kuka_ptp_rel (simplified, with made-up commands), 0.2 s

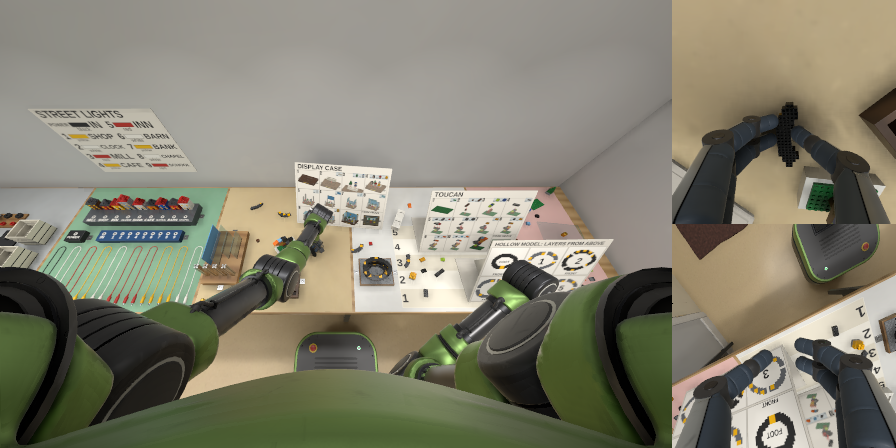R joints 52 -13 131 -34 -94 -129, 223 -499 237, 0 0 -100, 38 93 0, 24, tips 0 -21 146, 12 20 147, -12 20 147. L joints -18 27 42 -20 -103 -30, 527 110 17, 1 -1 -100, -64 77 -2, 14, tips 0 16 145, 12 -15 146, -12 -15 146. Torso joints 770. Base. Head 0 59. Camera 101 -1 960, 51 0 -86, 0 -100 0

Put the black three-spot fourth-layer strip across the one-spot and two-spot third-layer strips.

R: GRIP(24.3)
L: PTP_REL {A1 0.00, A2 0.03, A3 -0.06, A4 0.00, A5 0.02, A6 0.00}
L: GRIP(7.6)
L: SET_thumb({thumb_x 0.0, thumb_y 1.0, thumb_z 0.1})
L: SET_index({index_x 0.0, index_y 2.4, index_z 0.1})
L: SET_middle({middle_x 0.0, middle_y 0.9, middle_z 0.0})
